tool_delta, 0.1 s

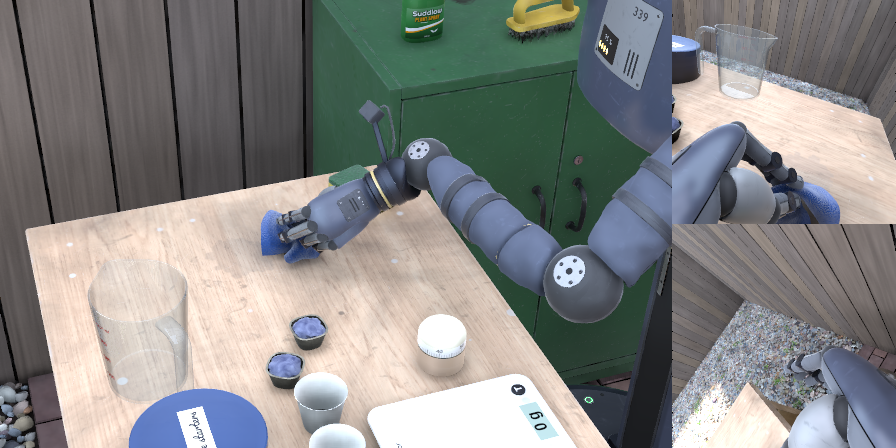R -27 660 1670, -42 33 -85, -77 36 52, 96, tips 15 -12 123, 21 106 124, 4 106 125, -13 107 122, -28 104 102. L -61 962 1307, -66 64 39, 57 8 82, 0, tips 14 -36 125, 26 -48 125, 6 -54 125, -10 -43 56, -22 -42 51. Camera 1893, 0 59 81, 100 -1 0

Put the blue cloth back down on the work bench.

R500500500 L492507459501499498500t503480493i496509497m500506497r500500500l500500500
